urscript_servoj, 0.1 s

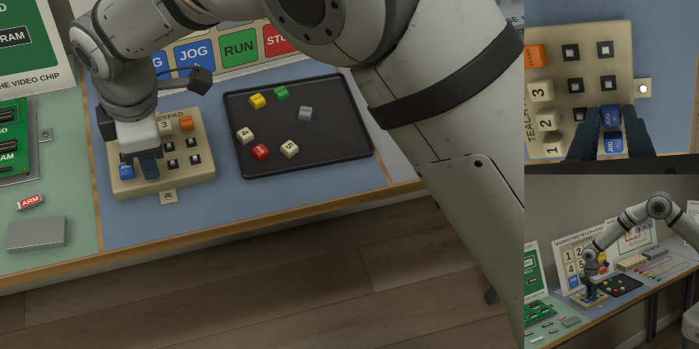R joints -28 45 90 0 45 122, 589 285 45, 1 0 -100, -100 7 -1, 23. Torso joints 432. Camera 89 281 685, 55 -17 -82, -33 -94 -2
servoj([-0.4940, 0.7819, 1.5633, -0.0012, 0.7903, 2.1355])
rq_move(202)
set_torso([0.432])

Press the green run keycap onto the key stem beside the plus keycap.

servoj([-0.4928, 0.7653, 1.5635, -0.0011, 0.8062, 2.1299])
rq_move(176)
